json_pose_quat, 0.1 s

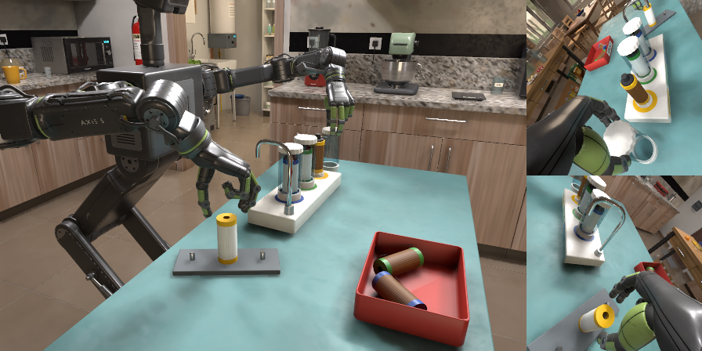R 458 -380 122, -1 0 -100, 66 75 -1, 54, tips 15 12 124, 24 82 126, 7 81 125, -10 40 66, -21 39 59. L 514 188 149, -1 -1 -100, -49 87 0, 50, tips 16 -15 124, 24 -80 126, 7 -80 125, -10 -43 56, -22 -42 51. Base. Camera 782 -960 432, -37 86 -35, 92 40 1
{"right": {"position": [0.458, -0.380, 0.122], "rotation": [0.004, -0.354, -0.935, 0.003], "gripper": 0.054, "thumb": [0.015, 0.012, 0.124], "index": [0.024, 0.082, 0.126], "middle": [0.007, 0.081, 0.125], "ring": [-0.010, 0.040, 0.066], "little": [-0.021, 0.039, 0.059]}, "left": {"position": [0.514, 0.188, 0.149], "rotation": [0.006, 0.254, -0.967, 0.002], "gripper": 0.050, "thumb": [0.016, -0.015, 0.124], "index": [0.024, -0.080, 0.126], "middle": [0.007, -0.080, 0.125], "ring": [-0.010, -0.043, 0.056], "little": [-0.022, -0.042, 0.051]}, "base": [0.000, 0.000, 0.000]}

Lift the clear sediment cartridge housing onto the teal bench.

{"right": {"index": [0.024, 0.082, 0.125], "middle": [0.006, 0.081, 0.125], "little": [-0.021, 0.039, 0.060]}, "left": {"position": [0.514, 0.188, 0.133], "rotation": [0.005, 0.220, -0.975, 0.001], "gripper": 0.035, "thumb": [0.017, -0.037, 0.120], "index": [0.023, -0.068, 0.124], "middle": [0.006, -0.069, 0.123], "ring": [-0.010, -0.042, 0.056], "little": [-0.021, -0.041, 0.052]}}
